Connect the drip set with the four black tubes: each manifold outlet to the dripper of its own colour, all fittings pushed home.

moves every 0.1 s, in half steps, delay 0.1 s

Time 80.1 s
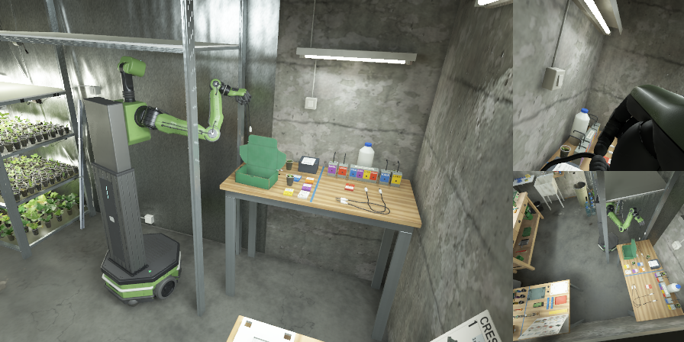C524 R491597723551583524585455475000t518536607i519551608m506545564r490542557e440636688

hold
hold
hold
hold
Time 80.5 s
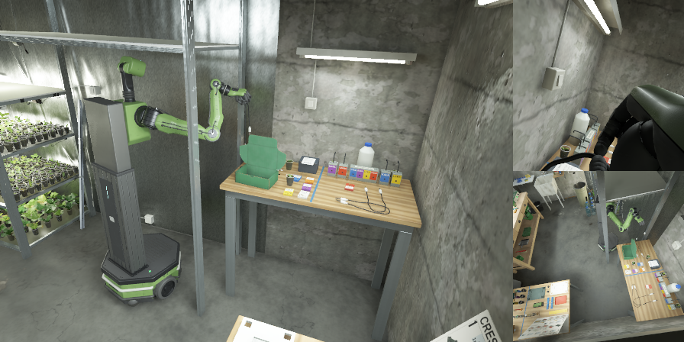C524 R491597723551583524585455475000t518536607i519551608m506545564r490542557e440636688

hold
hold
hold
hold
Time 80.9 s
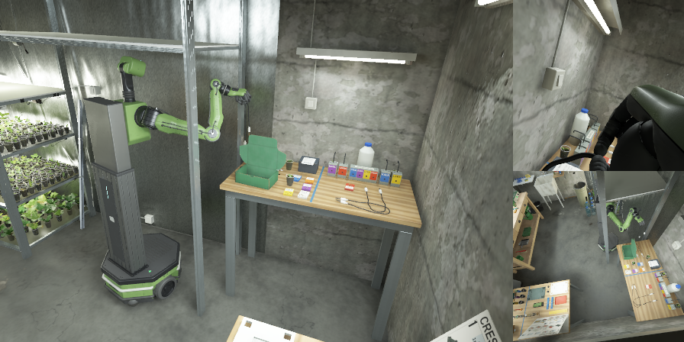C524 R491597723551583524585455475000t518536607i519551608m506545564r490542557e440636688

hold
hold
hold
hold
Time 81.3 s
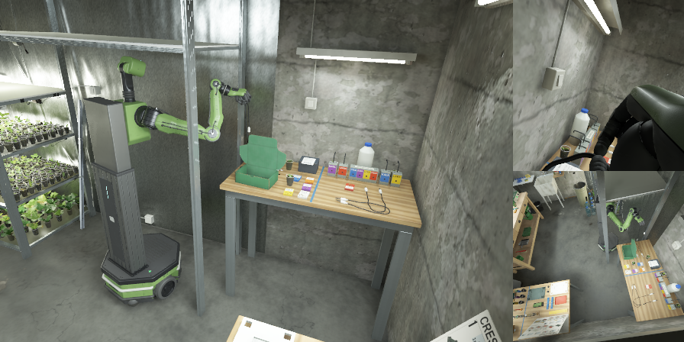C524 R491597723551583524585455475000t518536607i519551608m506545564r490542557e440636688

hold
hold
hold
hold
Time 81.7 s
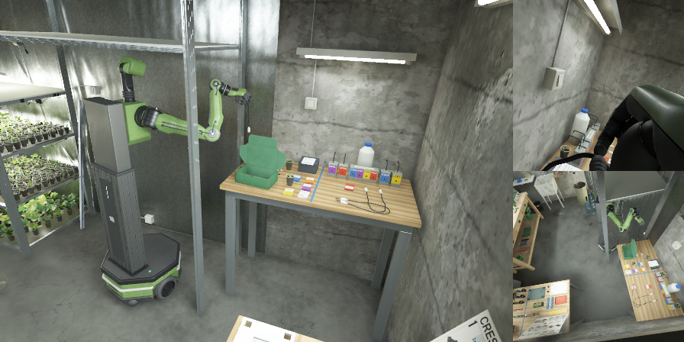C524 R491597723551583524585455475000t518536607i519551608m506545564r490542557e440636688

hold
hold
hold
hold
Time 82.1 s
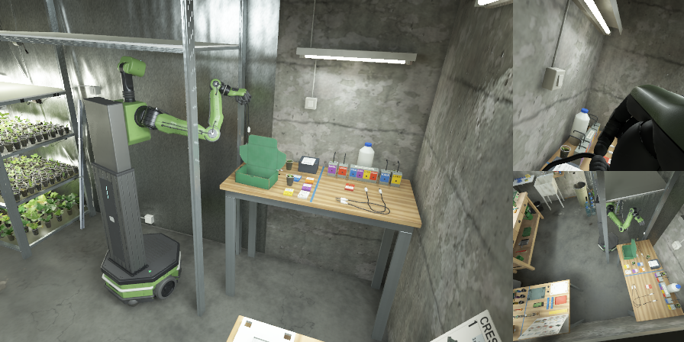C524 R491597723551583524586455475000t518536607i519551608m506545564r490542557e440636688

hold
hold
hold
hold
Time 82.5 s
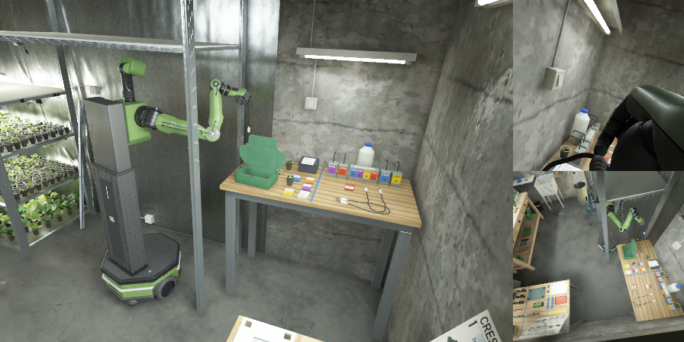C524 R491597723551583524585455475000t518536607i519551608m506545564r490542557e440636688

hold
hold
hold
hold
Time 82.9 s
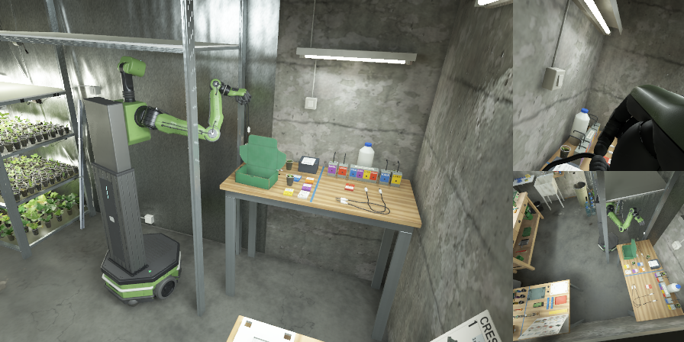C524 R491597723551583524585455475000t518536607i519551608m506545564r490542557e440636688

hold
hold
hold
hold
R479504513491492495500
